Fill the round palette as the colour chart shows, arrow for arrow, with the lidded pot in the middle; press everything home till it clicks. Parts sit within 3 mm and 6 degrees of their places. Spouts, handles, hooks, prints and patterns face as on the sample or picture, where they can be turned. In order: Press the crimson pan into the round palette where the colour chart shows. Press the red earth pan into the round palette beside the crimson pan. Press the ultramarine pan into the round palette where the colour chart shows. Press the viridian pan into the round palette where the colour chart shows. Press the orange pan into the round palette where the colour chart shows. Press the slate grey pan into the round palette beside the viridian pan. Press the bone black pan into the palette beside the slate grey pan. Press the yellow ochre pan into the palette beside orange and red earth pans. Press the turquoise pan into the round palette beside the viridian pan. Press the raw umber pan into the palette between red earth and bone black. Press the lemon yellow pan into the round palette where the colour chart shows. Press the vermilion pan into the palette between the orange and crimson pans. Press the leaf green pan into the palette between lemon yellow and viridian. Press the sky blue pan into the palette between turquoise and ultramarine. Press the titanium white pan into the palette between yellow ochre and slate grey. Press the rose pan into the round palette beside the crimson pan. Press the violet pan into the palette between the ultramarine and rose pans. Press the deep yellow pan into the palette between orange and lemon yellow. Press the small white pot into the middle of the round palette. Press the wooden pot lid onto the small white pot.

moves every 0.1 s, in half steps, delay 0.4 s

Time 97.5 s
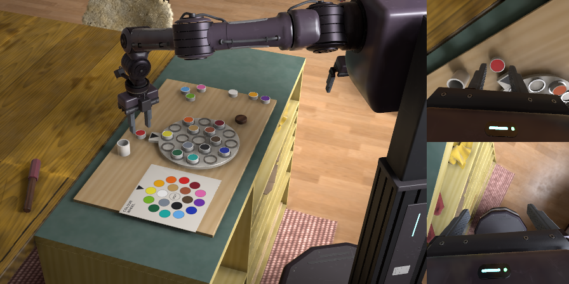C537 R612755658494596526598501520110e687732602 L453766613500600500580500560042e491664565

L496508502
hold
hold
hold
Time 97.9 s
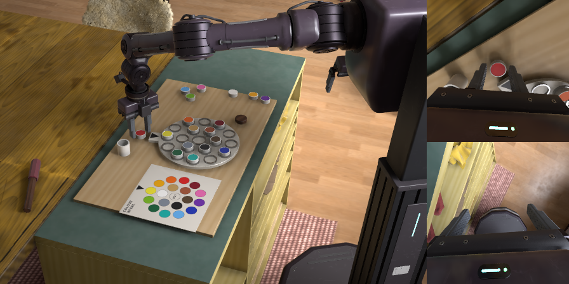C537 R612755658494596526598501520110e687732602 L452769613500600500580500560042e491665565

hold
L496486505498500499490
L501468506498502499500
L516462508500510500500
L538466514500516500500
L567474522500518500500
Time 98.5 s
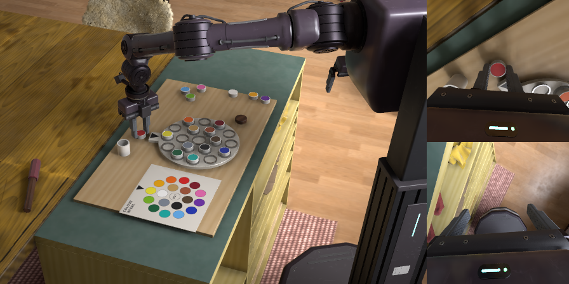C537 R612755658494596526598501520110e687732602 L453769612500600500580500560030e491665565

L585482529500520500500
L594490531498520499500
L595498530500520497500
L597506531501520498500
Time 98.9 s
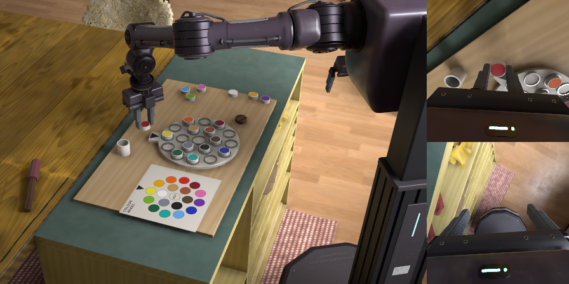C537 R612755658494596526598501520110e687732602 L460760615500600500585500553030e491660560

L594510531500520500500
L579516527498520499500
L560522522500520497500
L540526515501516498500
